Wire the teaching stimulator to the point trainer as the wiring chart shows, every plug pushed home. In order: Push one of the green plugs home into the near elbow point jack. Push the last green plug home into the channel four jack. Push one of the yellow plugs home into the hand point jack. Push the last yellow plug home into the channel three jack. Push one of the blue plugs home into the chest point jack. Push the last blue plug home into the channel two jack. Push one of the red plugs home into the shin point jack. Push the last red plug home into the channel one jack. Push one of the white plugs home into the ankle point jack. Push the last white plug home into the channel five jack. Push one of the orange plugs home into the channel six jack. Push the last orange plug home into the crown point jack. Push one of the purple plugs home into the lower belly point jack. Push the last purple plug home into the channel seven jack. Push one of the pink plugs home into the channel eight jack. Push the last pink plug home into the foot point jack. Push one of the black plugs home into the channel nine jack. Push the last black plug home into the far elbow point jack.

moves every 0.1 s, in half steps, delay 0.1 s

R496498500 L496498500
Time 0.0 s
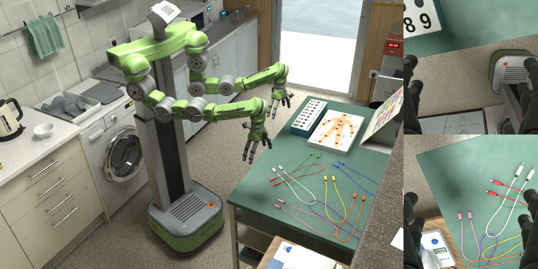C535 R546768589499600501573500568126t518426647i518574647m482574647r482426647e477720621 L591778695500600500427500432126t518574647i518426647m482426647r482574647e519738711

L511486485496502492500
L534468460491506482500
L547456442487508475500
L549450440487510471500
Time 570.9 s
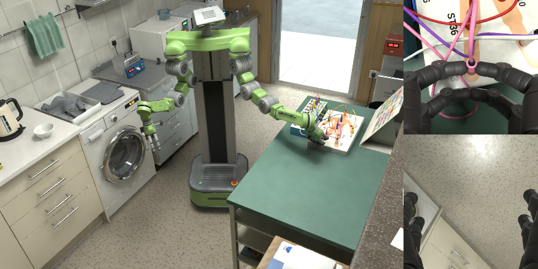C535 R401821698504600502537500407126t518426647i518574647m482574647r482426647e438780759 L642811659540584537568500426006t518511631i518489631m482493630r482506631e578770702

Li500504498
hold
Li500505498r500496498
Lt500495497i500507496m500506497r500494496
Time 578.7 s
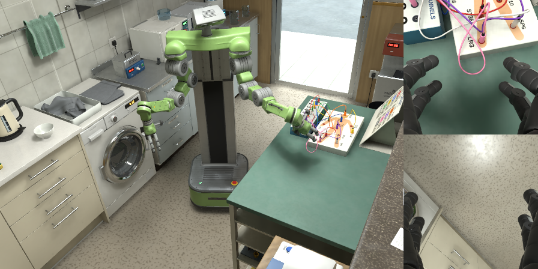C535 R401821698504600502537500407126t518426647i518574647m482574647r482426647e438780760 L622791649546579542568499427080t518548647i518452647m482452646r482548647e567753695

hold
B502502497
B509508488
B519517476
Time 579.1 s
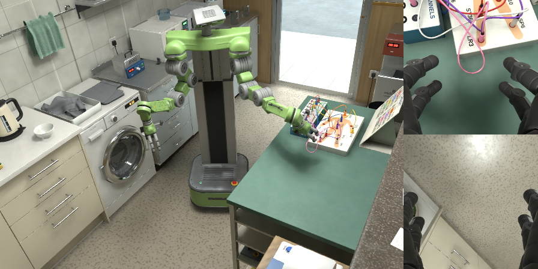C535 R400821699504600502536500407126t518426647i518574647m482574647r482426647e439780759 L620790646546579541567499426080t518548647i518452647m482452646r482548647e567753692

B528526464
B535532454
B542536447
B545539442
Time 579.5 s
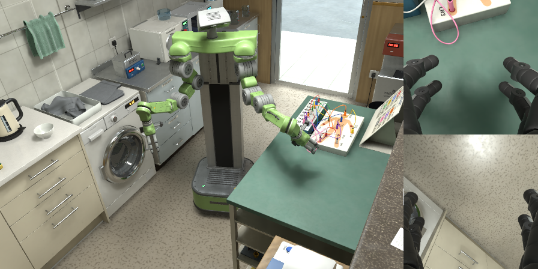C535 R401821694504600501521500402126t518426647i518574647m482574647r482426647e446780750 L610791608552579533555500416080t518548647i518452647m482452646r482548647e565753667

B547540440
B545539442
B542536446
B535531453
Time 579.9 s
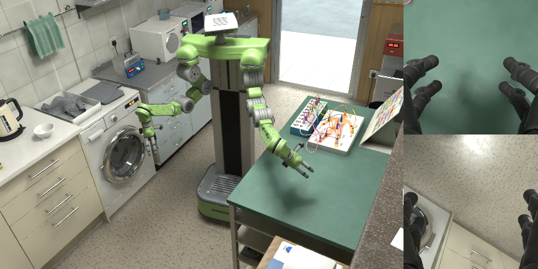C535 R400821690504600501504501400126t518426647i518574647m482574647r482426647e455780737 L591791569557579524539500408080t518548647i518452647m482452646r482548647e557752635

B528525463
B520518474
B510509487
hold
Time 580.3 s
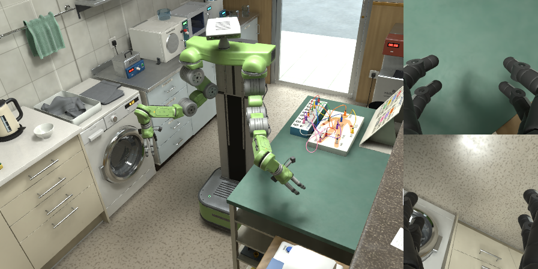C535 R399821689505600501497501400126t518426647i518574647m482574647r482426647e458780731 L582791555559578520533500406080t518548647i518452647m482452646r482548647e551752620

hold
hold
hold
hold
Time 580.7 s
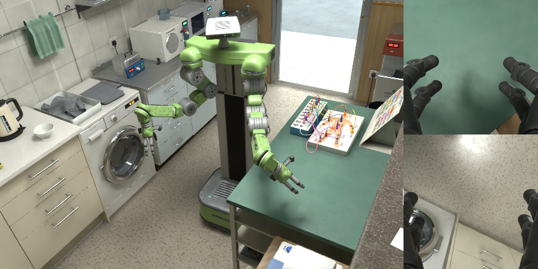C535 R399821690505600500497500400126t518426647i518574647m482574647r482426647e458780731 L582791557558579520533499406080t518548647i518452647m482452646r482548647e551753620

hold
hold
hold
hold
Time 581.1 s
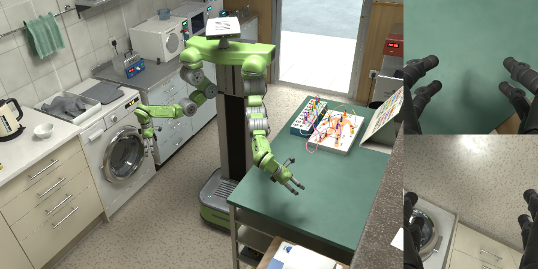C535 R399821690505600500497500400126t518426647i518574647m482574647r482426647e458780731 L582791556558579520533500406080t518548647i518452647m482452646r482548647e551753620

hold
R500506500 L500504502
R500518500e498518498 L500518502e498518498
R500534502e498534500 L500534502e500534498
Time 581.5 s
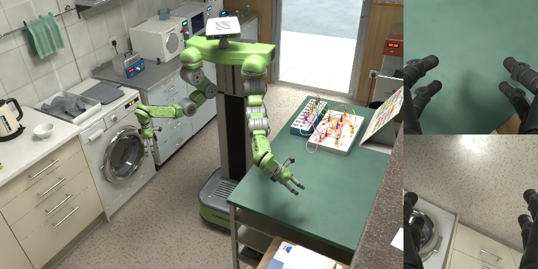C535 R399823690505600500497500400126t518426647i518574647m482574647r482426647e458782731 L582793556558579520533499406080t518548647i518452647m482452646r482548647e551754620

R500546504e500546500 L500544502e500544498
R500548502e500548500 L500546502e500546498
R500546502e498546498 L500544502e500546500
R500540502e498542498 L500540504e500542498
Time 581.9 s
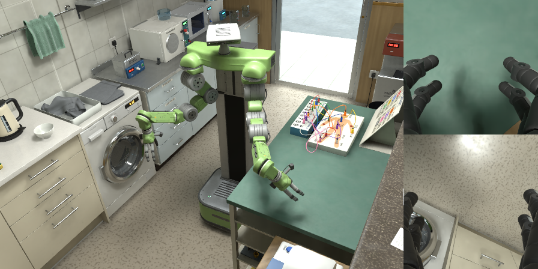C535 R399835690505600500497501400126t518426647i518574647m482574647r482426647e458792731 L582805556558579520533500406080t518548647i518452647m482452646r482548647e551764620

R500530502e498534498 L500530504e500534498
R500514502e498520498 L500514502e498520496
hold
hold
